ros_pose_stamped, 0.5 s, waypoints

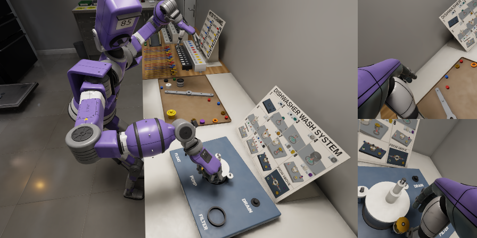R 538 -438 109, 0 0 -100, 89 -45 0, 40, tips 14 17 125, 24 72 125, 7 72 125, -10 40 66. L 419 238 333, 0 0 -100, -100 0 0, 96, tips 15 12 123, 21 -106 124, 4 -106 125, -13 -107 122. Base. Camera 470 -828 730, -7 74 -66, 100 9 -1
right_pose: {position: {x: 0.5385, y: -0.4384, z: 0.1091}, orientation: {x: -0.852, y: -0.524, z: 0.001, w: 0.001}}
right_gripper: {position: 0.0403}
right_thumb: {thumb_x: 0.0143, thumb_y: 0.0168, thumb_z: 0.1249}
right_index: {index_x: 0.0238, index_y: 0.0718, index_z: 0.1254}
right_middle: {middle_x: 0.0065, middle_y: 0.0724, middle_z: 0.1254}
right_ring: {ring_x: -0.0099, ring_y: 0.0404, ring_z: 0.0657}
left_pose: {position: {x: 0.4186, y: 0.2384, z: 0.3333}, orientation: {x: 0.707, y: -0.707, z: 0.000, w: 0.000}}
left_gripper: {position: 0.0960}
left_thumb: {thumb_x: 0.0151, thumb_y: 0.0120, thumb_z: 0.1231}
left_index: {index_x: 0.0211, index_y: -0.1057, index_z: 0.1242}
left_middle: {middle_x: 0.0040, middle_y: -0.1062, middle_z: 0.1253}
left_ring: {ring_x: -0.0125, ring_y: -0.1069, ring_z: 0.1216}
base: {forward: 0.0000, left: 0.0000, turn_left: 0.000}

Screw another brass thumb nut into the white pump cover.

right_pose: {position: {x: 0.5315, y: -0.3836, z: 0.1715}, orientation: {x: -0.805, y: -0.593, z: -0.001, w: 0.001}}
right_gripper: {position: 0.0362}
right_thumb: {thumb_x: 0.0156, thumb_y: 0.0205, thumb_z: 0.1248}
right_middle: {middle_x: 0.0065, middle_y: 0.0721, middle_z: 0.1254}
right_ring: {ring_x: -0.0099, ring_y: 0.0408, ring_z: 0.0654}
left_pose: {position: {x: 0.4186, y: 0.2384, z: 0.3333}, orientation: {x: 0.707, y: -0.707, z: 0.000, w: 0.001}}
base: {forward: 0.0001, left: -0.0002, turn_left: 0.000}
